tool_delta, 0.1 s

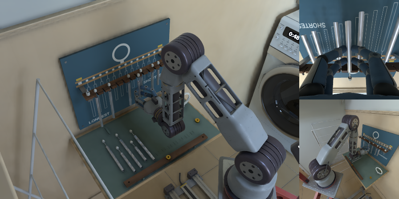R -52 931 969, -57 0 82, -82 0 -57, 8, tips 18 -12 146, 18 12 146, -18 12 146, -18 -12 146. Base. Camera 1165, -1 71 70, 100 1 0

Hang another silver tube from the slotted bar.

R501500505500500500492t500506497i500491496m500492497r500509496 B500500500
